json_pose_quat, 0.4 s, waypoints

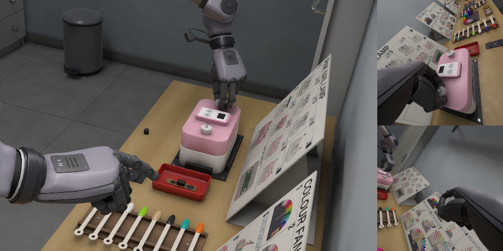R 329 -200 292, 35 33 -88, 64 60 48, 0, tips 32 78 95, 26 110 122, 5 41 64, -11 37 59, -27 36 54. L 324 463 116, 0 1 -100, -62 78 1, 18, tips 15 -31 124, 22 -64 125, 5 -63 125, -12 -42 56, -28 -39 51. Base. Camera 539 -686 759, -21 82 -53, 95 30 10
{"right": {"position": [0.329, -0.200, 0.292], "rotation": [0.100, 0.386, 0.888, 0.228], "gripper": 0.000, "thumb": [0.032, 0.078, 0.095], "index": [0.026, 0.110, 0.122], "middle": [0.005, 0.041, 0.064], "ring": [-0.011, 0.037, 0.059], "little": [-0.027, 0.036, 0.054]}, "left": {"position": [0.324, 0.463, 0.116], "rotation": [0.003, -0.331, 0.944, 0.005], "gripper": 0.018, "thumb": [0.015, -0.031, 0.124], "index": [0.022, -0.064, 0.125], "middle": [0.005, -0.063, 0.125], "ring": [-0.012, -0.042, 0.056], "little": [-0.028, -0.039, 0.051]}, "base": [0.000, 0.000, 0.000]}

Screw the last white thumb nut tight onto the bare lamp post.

{"right": {"position": [0.329, -0.200, 0.293], "thumb": [0.032, 0.079, 0.095], "index": [0.027, 0.110, 0.122], "ring": [-0.011, 0.037, 0.058]}, "left": {"position": [0.325, 0.464, 0.116], "rotation": [0.001, 0.092, 0.996, 0.001], "gripper": 0.003, "thumb": [0.017, -0.056, 0.114], "index": [0.021, -0.049, 0.120], "middle": [0.005, -0.052, 0.120], "little": [-0.027, -0.039, 0.051]}}
